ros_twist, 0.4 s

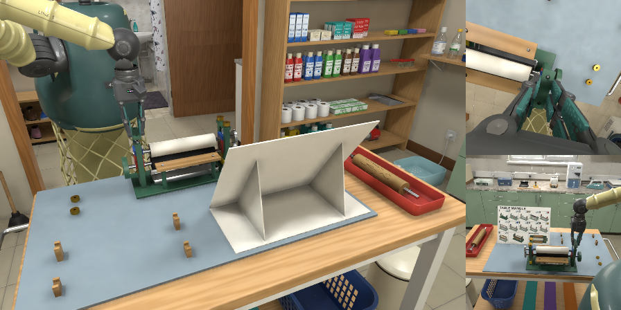R 616 -103 1071, 0 -1 -100, -29 -96 1, 21. Base. Camera 1475 -445 1439, -68 57 -46, 64 77 0

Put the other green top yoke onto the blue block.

twist: {linear: {x: 0.001, y: -0.001, z: -0.020}, angular: {x: 0.00, y: 0.00, z: 0.00}}
gripper: {position: 0.012}
cmd_vel: {linear: {x: 0.000, y: 0.000}, angular: {z: 0.000}}
